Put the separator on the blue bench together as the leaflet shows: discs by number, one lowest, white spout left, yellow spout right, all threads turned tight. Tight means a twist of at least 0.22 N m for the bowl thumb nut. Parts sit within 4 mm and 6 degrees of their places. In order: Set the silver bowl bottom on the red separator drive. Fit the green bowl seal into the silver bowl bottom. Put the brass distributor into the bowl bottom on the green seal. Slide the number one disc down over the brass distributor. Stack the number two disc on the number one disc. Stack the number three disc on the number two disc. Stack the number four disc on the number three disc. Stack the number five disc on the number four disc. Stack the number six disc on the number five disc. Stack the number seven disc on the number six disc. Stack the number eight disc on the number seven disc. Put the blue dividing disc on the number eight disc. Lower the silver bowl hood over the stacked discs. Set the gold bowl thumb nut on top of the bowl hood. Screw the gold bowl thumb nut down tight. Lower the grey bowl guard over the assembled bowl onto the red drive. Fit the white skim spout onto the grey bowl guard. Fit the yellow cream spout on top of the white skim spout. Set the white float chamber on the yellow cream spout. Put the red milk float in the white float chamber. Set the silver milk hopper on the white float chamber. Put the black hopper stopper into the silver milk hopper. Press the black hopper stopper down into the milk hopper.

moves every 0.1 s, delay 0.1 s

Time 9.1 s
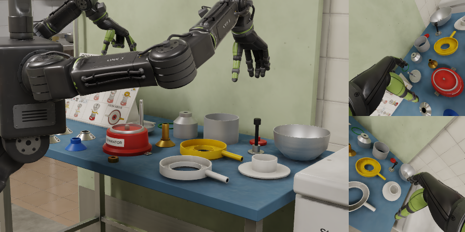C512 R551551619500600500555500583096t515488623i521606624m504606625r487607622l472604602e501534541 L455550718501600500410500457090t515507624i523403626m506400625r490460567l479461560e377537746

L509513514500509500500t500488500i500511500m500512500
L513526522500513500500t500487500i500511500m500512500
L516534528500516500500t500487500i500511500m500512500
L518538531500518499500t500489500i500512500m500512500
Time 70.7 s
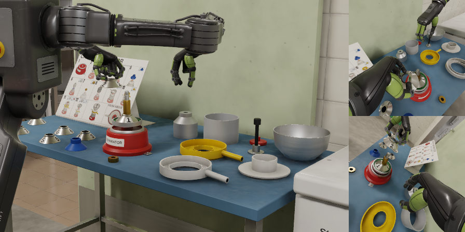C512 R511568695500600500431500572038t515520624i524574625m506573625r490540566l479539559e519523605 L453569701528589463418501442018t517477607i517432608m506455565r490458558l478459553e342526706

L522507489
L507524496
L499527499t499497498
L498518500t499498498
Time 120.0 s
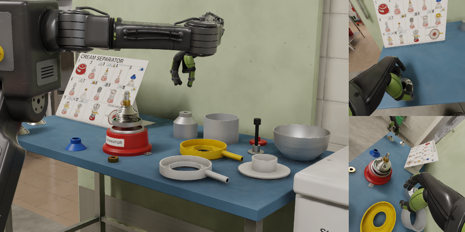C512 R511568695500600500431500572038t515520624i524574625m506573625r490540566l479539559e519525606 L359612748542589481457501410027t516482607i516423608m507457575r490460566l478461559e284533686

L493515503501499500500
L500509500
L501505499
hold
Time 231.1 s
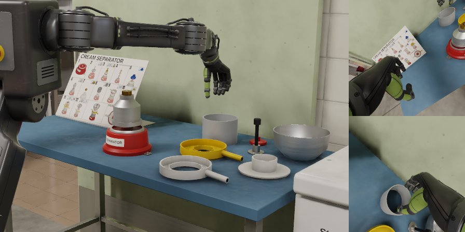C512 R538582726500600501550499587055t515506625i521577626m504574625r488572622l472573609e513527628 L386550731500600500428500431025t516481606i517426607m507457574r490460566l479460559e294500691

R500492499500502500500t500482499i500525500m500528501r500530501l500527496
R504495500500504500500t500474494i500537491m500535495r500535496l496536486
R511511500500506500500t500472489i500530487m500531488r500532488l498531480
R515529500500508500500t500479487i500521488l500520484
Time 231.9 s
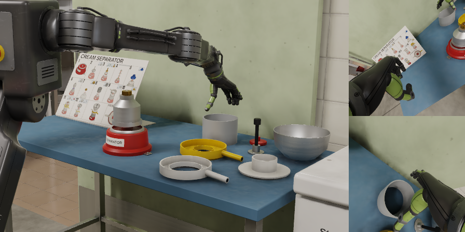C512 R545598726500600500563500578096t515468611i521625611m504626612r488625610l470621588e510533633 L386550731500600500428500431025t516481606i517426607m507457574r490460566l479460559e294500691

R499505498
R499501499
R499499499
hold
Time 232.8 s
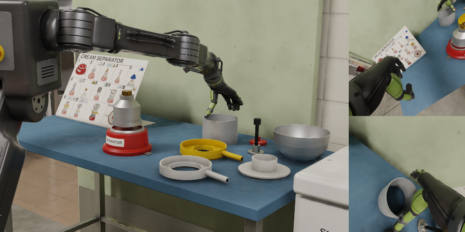C512 R545602726500600500563500578096t515468610i521626611m504627612r488626608l470622587e508536635 L386550731500600500428500431025t516481606i517426607m507457574r490460566l479460559e294500691

R499511499
R499506499
R499502499 L499499499
hold
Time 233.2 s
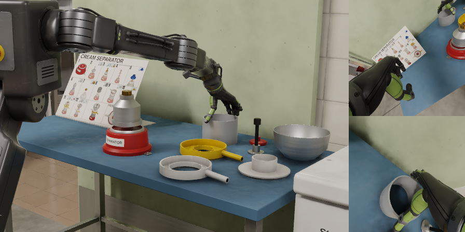C512 R545607726500600501563500578096t515468610i521626611m504627612r488626608l470622587e507539636 L386550731500600500428500431025t516481606i517426607m507457574r490460566l479460559e294500691

hold
Rt500503502i500494504m500494504r500495504l501496504
Rt500505503
Rt500504503i500495504m500495504r500495504l501497504
Rt500500501i500496503m500496503r500495504l501498503
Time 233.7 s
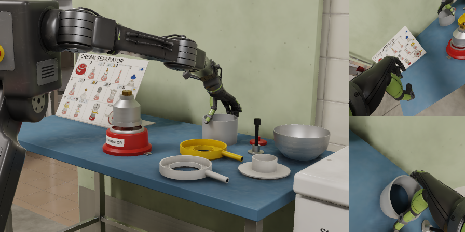C512 R544608726500600501563500578096t515470612i521621614m504622615r488623611l471619590e507539636 L386550731500600500428500431025t516481606i517426607m507457574r490460566l479460559e294500691

Rt500497498i500496503m500495503r500495504l501496504
Ri500495503m500495503r500495504l501495504
Ri500501499m500496503r500494504l500495504
Rm500496503r500494504l500495504
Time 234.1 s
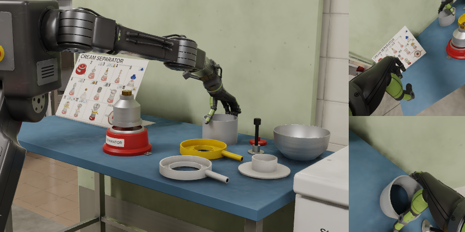C512 R545608726500600501563500578096t515469611i521617618m504616619r488617616l472615594e507539636 L386550731500600500428500431025t516481606i517426607m507457574r490460566l479460559e294500691

Rm500496503r500493503l500495504
Rt500502501i500499500m500499500r500499500l500497502
Rt500507505i500495503m500498500
Rt500513508i500492504m500497500r500501499
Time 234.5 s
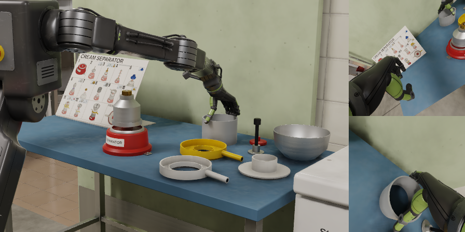C512 R545608726500600501563499578096t515468610i521618616m504613622r488610620l472609599e507539636 L386550731500600500428500431025t516481606i517426607m507457574r490460566l479460559e294500691

Rt500510506m500496501r500498501
Rt499509504i500491504m500490503l500497502
Rt498510503i500488505m500487504r500496501l500497503
Ri500487505r500495502
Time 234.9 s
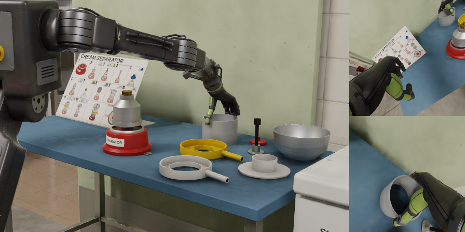C512 R545608726500600500563500578096t517477617i521615618m504615621r488612619l472608599e507539636 L386550731500600500428500431025t516481606i517426607m507457574r490460566l479460559e294500691

Rt496509503m500487503
hold
Rt495507502r501494502
hold
R500500498500501500500
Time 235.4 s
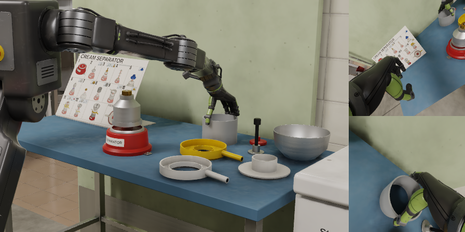C512 R544608726500600501563499578096t516477617i521615619m504614622r487611620l472605602e507539636 L386550731500600500428500431025t516481606i517426607m507457574r490460566l479460559e294500691

hold
hold
Rt496506502i499487505m501486503r501493502
hold
R499496499
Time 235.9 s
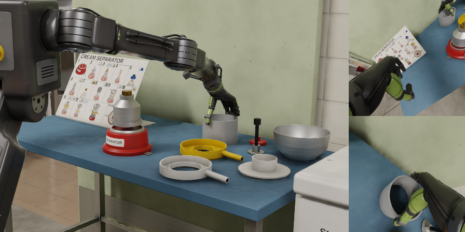C512 R545608726500600501564499577096t516477617i521615619m504614622r487611620l472605602e507539636 L386550731500600500428500431025t516481606i517426607m507457574r490460566l479460559e294500691

R499489499
R499475500500498500500e505486498
R499458500500494500500
R492448496500491500500
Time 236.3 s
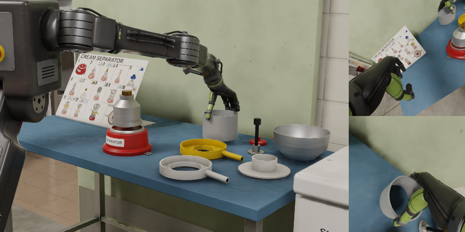C512 R545601726500600501562499579096t516476617i521614619m504613622r487611620l472605602e508536635 L386550731500600500428500431025t516481606i517426607m507457574r490460566l479460559e295500691

R479446492500489500500
R465453487500488500500
R453463483500487500500
R447470481500488500500i499486505m501486503r502493502e509488477
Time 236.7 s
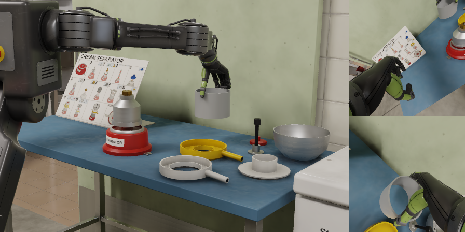C512 R534580722501600501548499588096t516476617i521614619m504613622r487611620l472605602e514527625 L386550731500600500428500431025t516481606i517426607m507457574r490460566l479460559e294500691

R444472481500488500500e507488480
R444472481500488501500e505489484
R443475480499488501500e503494489
R444471481500488501500e502492493
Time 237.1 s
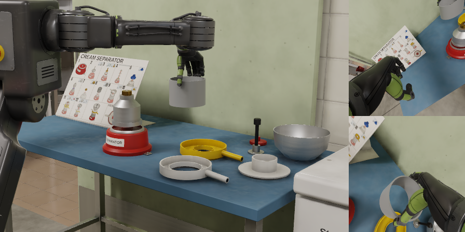C512 R511569714501600501531499595096t516476617i521614619m505613623r488610620l472605602e518522615 L386550731500600500428500431025t516481606i517426607m507457574r490460566l479460559e295500691

R444473480499488501500e500491497
R445473481499489500500e500490500
R444473481500489500500
R444472481500488501500
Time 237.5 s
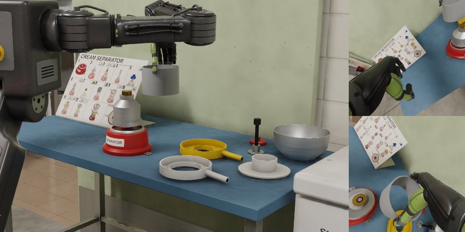C512 R487558705501600501514499599096t516476617i521614619m505613623r488610620l472605602e518519612 L386550731500600500428500431025t516481606i517426607m507457574r490460566l479460559e295500691

R445473481499488501500
R452483484499489501500
R464500488500489500500
R478515492500491500500
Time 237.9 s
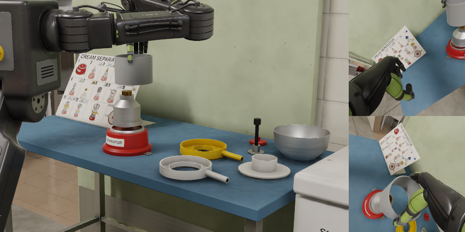C512 R466550698501600501497499600096t516476617i521614619m505613623r488610620l472605602e517515616 L386550731500600500428500431025t516481606i517426607m507457574r490460566l479460559e295500691

R491526496500495501500
R498530498500498501500
R500531498e501509497
R500529498
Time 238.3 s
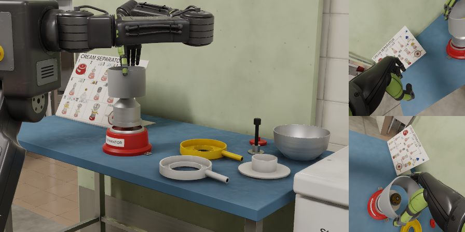C512 R462562697500600501490499599096t516476617i521614619m505613623r488610620l472605602e517519617 L386550731500600500428500431025t516481606i517426607m507457574r490460566l479460559e295500691

R500528499
R499529499
R499529499
R499526499
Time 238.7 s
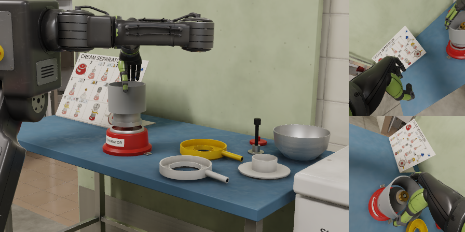C512 R462575697500600501490499599096t516476617i521614619m505613623r488610620l472605602e518524616 L386550731500600500428500431025t516481606i517426607m507457574r490460566l479460559e295500691

R499519499
R499511499
R500505499
R500501499
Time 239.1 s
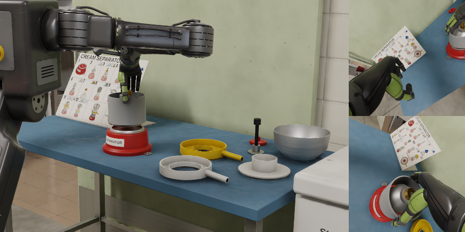C512 R462583697500600501490499599096t516476617i521614619m505613623r488610620l472605602e517528616 L386550731500600500428500431025t516481606i517426607m507457574r490460566l479460559e295500691

hold
hold
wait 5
R500503499500500501500
R500509499501499502500
